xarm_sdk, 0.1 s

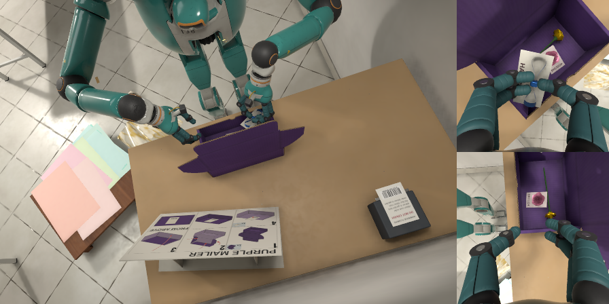R 452 -128 166, 4 46 -89, 100 -3 3, 40, tips 0 -29 146, 12 28 146, -12 27 147. L 475 68 132, 33 -33 -88, -71 -71 0, 6, tips 0 15 130, 12 -6 131, -12 -10 131. Base. Camera 894 31 1022, -35 -8 -93, 27 95 -18
right.set_servo_cartesian([452.4, -127.9, 165.9, 178.0, -27.2, 88.9])
right.set_gripper_position(268)
right.move_thumb(0.0, -29.1, 145.6)
right.move_index(11.5, 28.1, 146.4)
right.move_middle(-11.5, 27.4, 146.7)
left.set_servo_cartesian([474.8, 68.0, 131.7, 179.9, -27.9, -45.0])
left.set_gripper_position(41)
left.move_thumb(0.0, 15.2, 129.7)
left.move_index(11.5, -6.1, 130.6)
left.move_middle(-11.5, -9.9, 130.6)
base.move(0.0, 0.0, 0.0)

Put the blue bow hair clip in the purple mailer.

right.set_servo_cartesian([452.4, -127.9, 165.8, 178.0, -27.2, 88.9])
right.set_gripper_position(265)
right.move_thumb(0.0, -28.6, 145.8)
right.move_index(11.5, 28.7, 146.4)
right.move_middle(-11.5, 27.7, 146.7)
left.set_servo_cartesian([478.7, 66.4, 121.5, 180.1, -26.0, -45.1])
left.set_gripper_position(0)
left.move_thumb(0.0, 13.1, 129.1)
left.move_index(11.5, -3.7, 129.6)
left.move_middle(-11.5, -7.2, 128.9)
base.move(0.1, 0.2, 0.0)
